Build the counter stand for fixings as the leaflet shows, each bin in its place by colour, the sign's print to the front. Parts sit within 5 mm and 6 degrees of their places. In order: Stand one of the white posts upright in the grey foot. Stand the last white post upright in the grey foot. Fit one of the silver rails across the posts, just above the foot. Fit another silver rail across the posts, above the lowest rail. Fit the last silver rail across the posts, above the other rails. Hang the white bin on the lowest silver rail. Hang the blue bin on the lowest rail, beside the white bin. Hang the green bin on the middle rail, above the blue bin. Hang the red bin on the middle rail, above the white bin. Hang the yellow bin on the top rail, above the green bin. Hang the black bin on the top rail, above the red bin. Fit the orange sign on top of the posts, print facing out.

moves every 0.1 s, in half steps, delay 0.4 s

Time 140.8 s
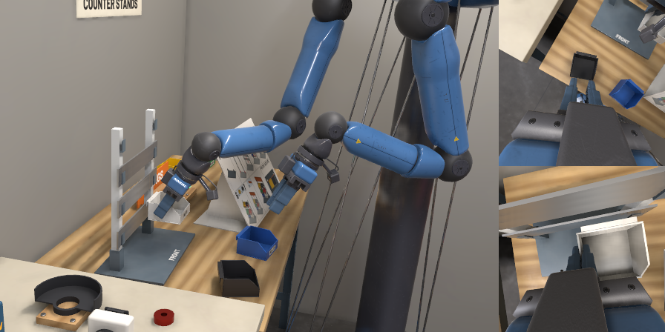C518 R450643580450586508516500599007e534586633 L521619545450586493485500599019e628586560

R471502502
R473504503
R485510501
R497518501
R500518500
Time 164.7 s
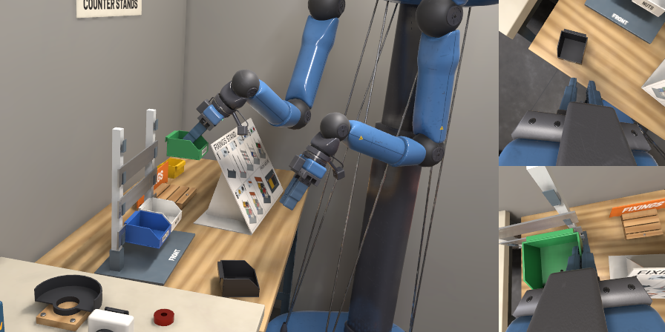C518 R463601609436576510517502599007e541586666 L531625567454586480478511597021e630593610

R479542423
R460544459
R444546496
R442538522
R452526529
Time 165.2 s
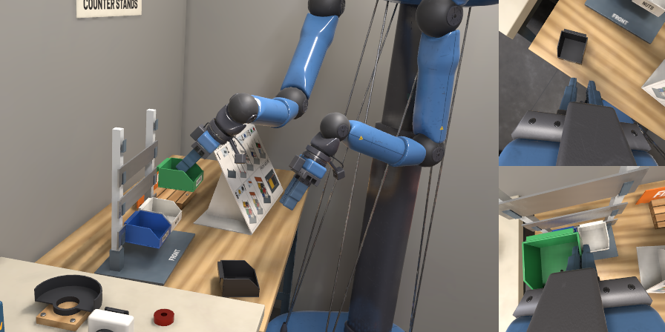C518 R462613576436576511517500598007e533569640 L531625567454586480478511597021e630593610

R472514522
R491504509
hold
R500498500
hold
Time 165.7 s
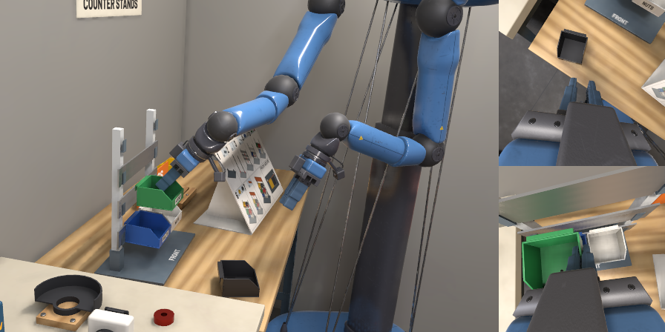C518 R449623577436576511517500599007e527565639 L531625567454586480478511597021e630593610

R488500503500498500500
R475502507503498500500
R474504508
R478506506
R488510503
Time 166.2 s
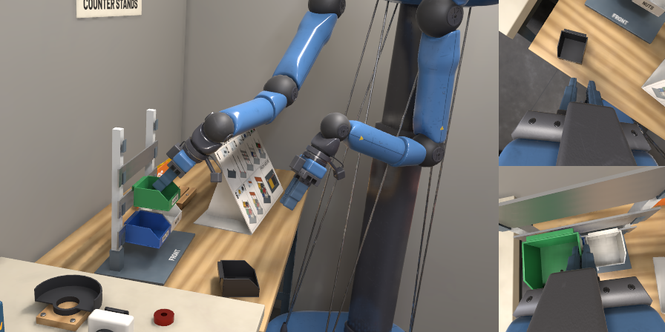C518 R448623577436576510516500599007e526564639 L531625567454586480478511597021e630593610

R499516502
R503518500
R501516498
R501508498
hold
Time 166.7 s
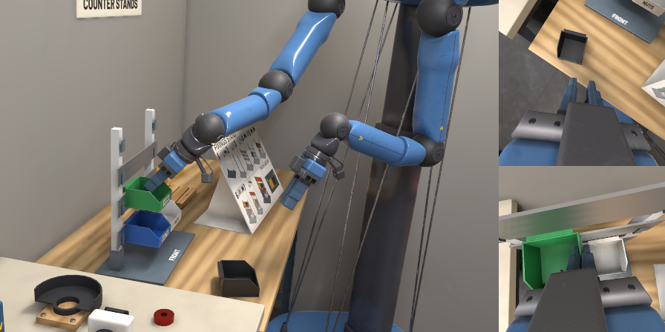C518 R443625579436576511516499599007e523561637 L531625567454586480478511597021e630593610

hold
R502500501500500500514
hold
hold
hold
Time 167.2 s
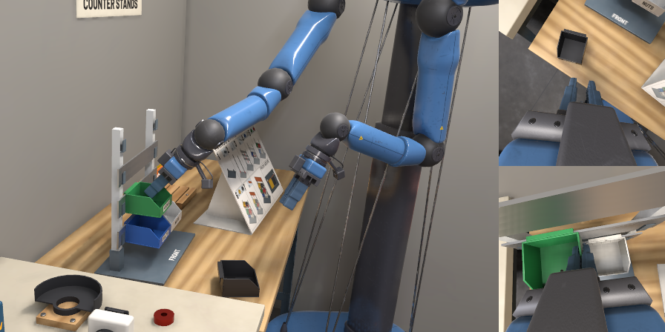C518 R443628579436576511516499599007e522560636 L531625567454586480478511597021e630593610

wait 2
R500498500
R507484497
R517464497500500500511
R524448500
R525440506501502498500
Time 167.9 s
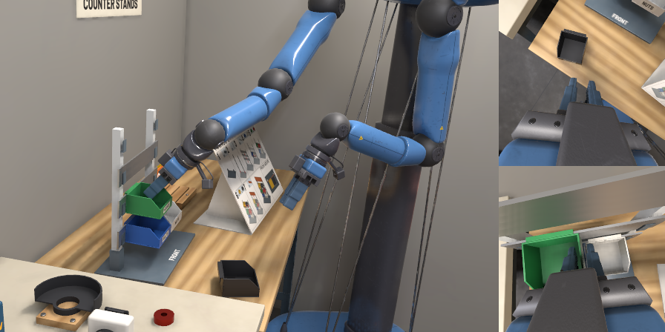C518 R443628579436576511516499599021e522560637 L531625567454586480478511597021e630593610

R512454528501510496500
R497478552501516491500
R497510582506522482500
R508536602510524473500
R519550610509524467500
